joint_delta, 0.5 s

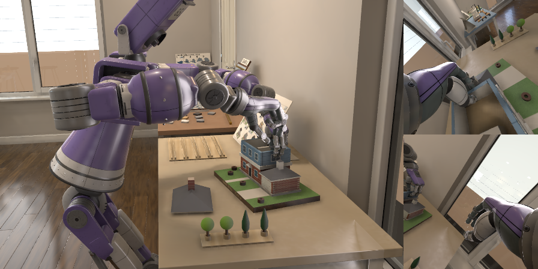R joints 102 111 -75 118 116 -34 -23, 419 -408 316, 40 15 -91, 85 31 42, 18, tips 15 30 125, 24 63 125, 6 63 125, -10 41 66. L joints 109 28 -100 83 106 -43 -31, 547 -7 134, 4 -2 -100, -24 97 -3, 12, tips 14 -33 124, 23 -61 125, 6 -61 125, -10 -40 61. Torso joints 463. Base. Camera 150 -1354 592, 10 96 -27, 99 -11 -2

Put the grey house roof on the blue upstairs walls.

R499499499500499501500501t500500500i500499500m500500500r500500500 L549507511515525462518501t500500500i500499500m500501500r500500504 B500500500
